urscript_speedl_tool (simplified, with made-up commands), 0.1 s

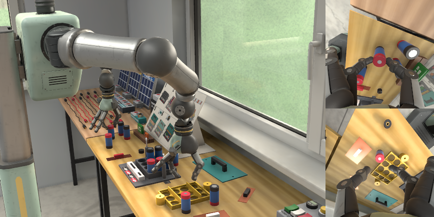R 48 615 1243, 0 100 0, -92 0 39, 45, tips 0 -32 145, 23 102 129, 0 31 147, -23 103 129. L -288 678 1944, 0 100 0, 80 0 60, 26, tips 0 22 145, 23 -97 134, 0 -22 146, -23 -93 137. Base. Camera 754, -1 29 96, 100 4 0

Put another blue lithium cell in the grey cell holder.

right: speedl(in_tool([0.002, 0.001, 0.102, 0.00, 0.00, 0.00]), a=5)
right: rq_move(164)
right: set_thumb([0.000, 0.000, 0.000])
right: set_index([0.000, 0.000, 0.000])
right: set_middle([0.000, 0.000, 0.000])
right: set_ring([0.000, 0.000, 0.000])
left: speedl(in_tool([-0.079, -0.001, -0.138, 0.00, 0.00, 0.00]), a=5)
left: rq_move(233)
left: set_thumb([0.000, 0.000, 0.000])
left: set_index([0.000, 0.019, 0.012])
left: set_middle([0.000, 0.000, 0.000])
left: set_ring([0.000, 0.000, 0.000])
set_base([0.000, 0.000, 0.00])
